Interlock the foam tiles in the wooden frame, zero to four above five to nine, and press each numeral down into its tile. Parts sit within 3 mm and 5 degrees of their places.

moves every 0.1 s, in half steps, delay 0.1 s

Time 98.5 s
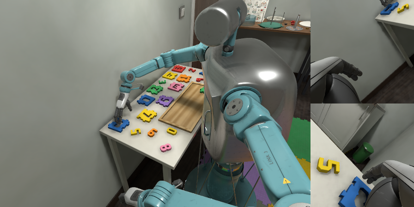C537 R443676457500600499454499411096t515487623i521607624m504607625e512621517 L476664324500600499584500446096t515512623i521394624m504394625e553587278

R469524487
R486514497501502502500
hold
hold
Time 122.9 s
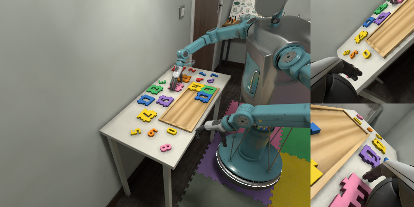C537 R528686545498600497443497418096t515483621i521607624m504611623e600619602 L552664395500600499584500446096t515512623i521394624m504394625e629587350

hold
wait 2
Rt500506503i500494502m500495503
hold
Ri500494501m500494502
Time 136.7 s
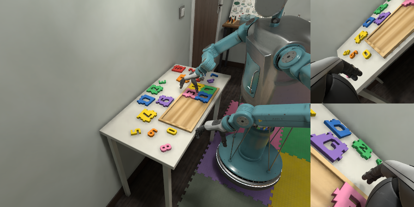C537 R545677520499600500417499556096t515487622i521605625m504607625e590638574 L552664395500600499584500446096t515512623i521394624m504394625e629587349

B518513500
B530521499
B539527499
B544531499
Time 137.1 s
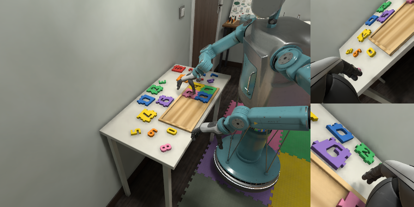C537 R535677514499600500417499556096t515487622i521605625m504607625e578638567 L541664390500600499584500446096t515512623i521394624m504394625e616587342

B546533499
B544532499
B538527499
B529520499
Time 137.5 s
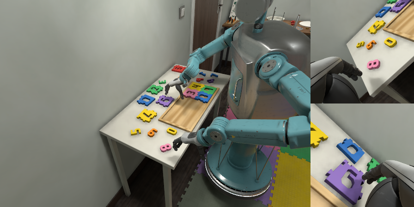C537 R516677503499600500417499556096t515487622i521605625m504607625e562638557 L522664378500600500584500446096t515512623i521394624m504394625e600587332

B517512500
hold
hold
hold
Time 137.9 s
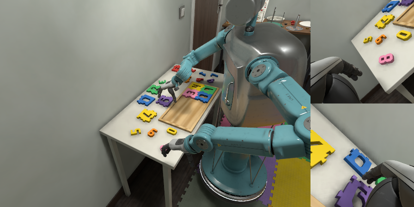C537 R507677497499600500417499556096t515487622i521605625m504607625e553638552 L513664373500600500584500446096t515512623i521394624m504394625e590587327

hold
hold
hold
hold
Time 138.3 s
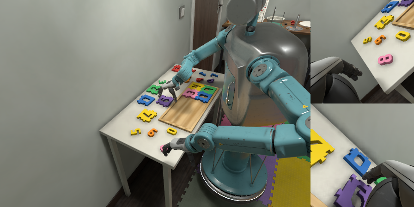C537 R508677498499600500417499556096t515487622i521605625m504607625e553638552 L514664373500600500584500446096t515512623i521394624m504394625e591587327

hold
hold
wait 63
R493492493
R483486485
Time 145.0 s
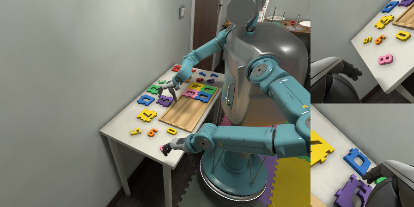C537 R508677497499600500417499556096t515487622i521605625m504607625e553638552 L514664373500600499584500446096t515512623i521394624m504394625e591587327

R468486474500498500500
R451488463
R434490448500498500500
R421494437500496500500
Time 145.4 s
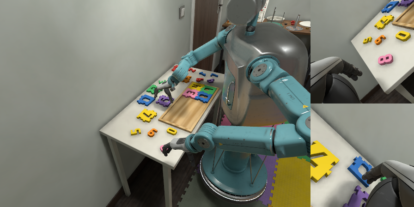C537 R499674491499600500417499555096t515487622i521605625m504607625e549637546 L514664373500600499584500446096t515512623i521394624m504394625e591587327

R418504432501496502500
R419514434501496502500e468474418
R429526442e478478425
R443532454e490486435
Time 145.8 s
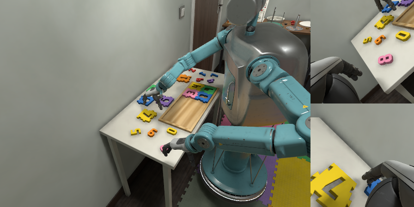C537 R482676477500600501415499553096t515487622i521605625m504607625e541632529 L514664373500600499584500446096t515512623i521394624m504394625e591587327

R463530470499498503500e497492453
R478522481e497490473
R487512492
hold
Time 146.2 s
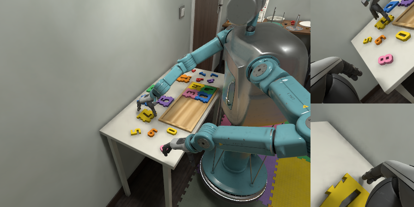C537 R475681471499600501415499552096t515487622i521605625m504607625e539629517 L514664373500600499584500446096t515512623i521394624m504394625e591587327

hold
hold
hold
hold
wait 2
